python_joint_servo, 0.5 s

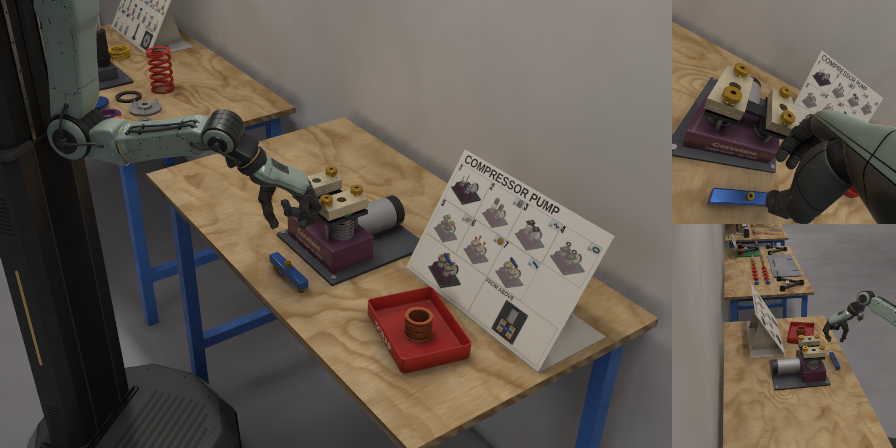R joints 0 -14 119 17 -71 -28, 455 76 159, 0 0 -100, 88 47 0, 42, tips 19 25 148, 30 86 150, 8 87 150, -13 48 80. Torso joints 829. Base. Camera 1029 -1315 1103, -27 80 -54, 95 31 -1
arm.servo_j([-0.007, -0.252, 2.076, 0.294, -1.247, -0.491])
arm.gripper.move(0.042)
arm.move_thumb(0.019, 0.025, 0.148)
arm.move_index(0.030, 0.086, 0.150)
arm.move_middle(0.008, 0.087, 0.150)
arm.move_ring(-0.013, 0.048, 0.080)
torso.move(0.829)
base.move(0.000, 0.000, 0.000)

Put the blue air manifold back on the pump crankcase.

arm.servo_j([0.103, -0.190, 1.869, 0.528, -1.297, -0.987])
arm.move_thumb(0.019, 0.026, 0.149)
arm.move_ring(-0.013, 0.048, 0.079)
